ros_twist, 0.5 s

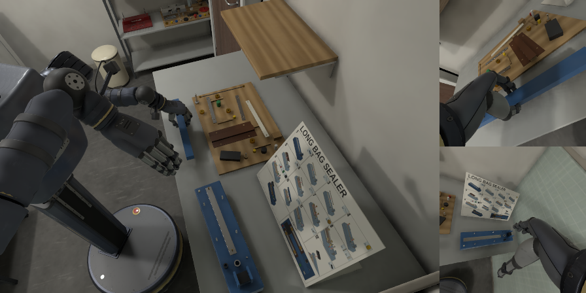R 440 30 438, 0 0 -100, 100 0 0, 96, tips 15 -12 123, 21 106 124, 4 106 125, -13 107 122, -28 104 102. L 262 435 52, 0 0 -100, -83 -56 0, 26, tips 15 -26 124, 24 -67 125, 6 -67 125, -10 -43 56, -22 -42 51. Camera 728 -245 931, -24 55 -80, 95 30 -8

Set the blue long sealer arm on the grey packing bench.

right_twist: {linear: {x: 0.000, y: 0.000, z: 0.000}, angular: {x: 0.00, y: 0.00, z: 0.00}}
right_gripper: {position: 0.096}
right_thumb: {thumb_x: 0.000, thumb_y: 0.000, thumb_z: 0.000}
right_index: {index_x: 0.000, index_y: 0.000, index_z: 0.000}
right_middle: {middle_x: 0.000, middle_y: 0.000, middle_z: 0.000}
right_ring: {ring_x: 0.000, ring_y: 0.000, ring_z: 0.000}
right_little: {little_x: 0.000, little_y: 0.000, little_z: 0.000}
left_twist: {linear: {x: -0.003, y: 0.000, z: -0.016}, angular: {x: 0.00, y: 0.00, z: 0.00}}
left_gripper: {position: 0.011}
left_thumb: {thumb_x: 0.000, thumb_y: 0.000, thumb_z: 0.000}
left_index: {index_x: 0.000, index_y: 0.000, index_z: 0.000}
left_middle: {middle_x: 0.000, middle_y: 0.000, middle_z: 0.000}
left_ring: {ring_x: 0.000, ring_y: 0.000, ring_z: 0.000}
left_little: {little_x: 0.000, little_y: 0.000, little_z: 0.000}
